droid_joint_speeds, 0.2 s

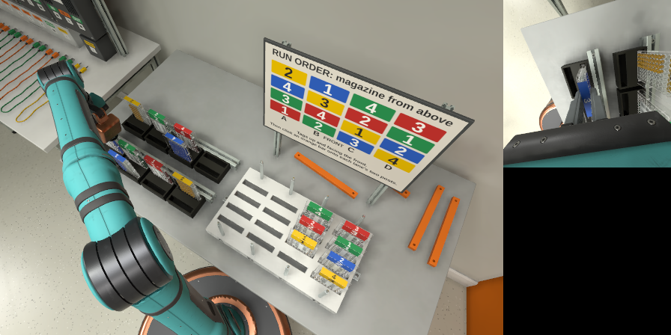R joints -68 7 93 0 80 155, 310 624 124, 0 0 -100, 100 7 0, 14. Base. Camera 154 -116 905, 37 31 -88, 59 -81 -3

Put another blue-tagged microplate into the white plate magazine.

[0.00, 0.00, -0.02, 0.00, 0.03, 0.00, 1.00, 0.000, 0.000, 0.00]
